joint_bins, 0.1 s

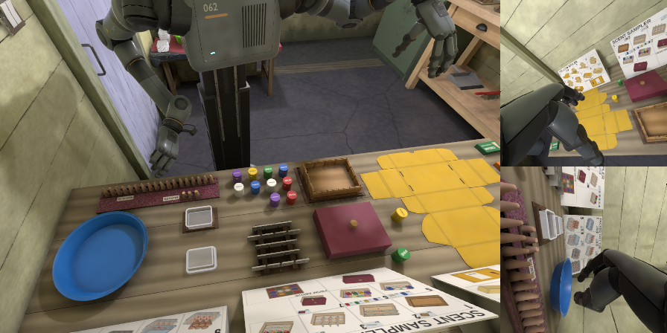R joints -58 36 -27 125 -87 -58 65, 251 -334 951, 26 -77 -58, 95 11 28, 9, tips 17 29 123, 25 65 125, 6 44 75, -13 41 66. L joints -25 60 57 126 -107 92 -167, 371 421 1226, 1 0 -100, -98 -17 -1, 96, tips 17 13 122, 29 -106 123, 6 -107 125, -18 -107 121. Torso joints 789. Base. Camera 796 -207 1551, -59 21 -78, 35 94 -1

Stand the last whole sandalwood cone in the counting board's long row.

132 132 143 133 158 140 115 23 128 128 128 128 128 128 128 128 128 128 128 128 128 128 128 128 128 128 128 255 128 128 128 128 128 128 128 128 128 128 128 128 128 128 128 128
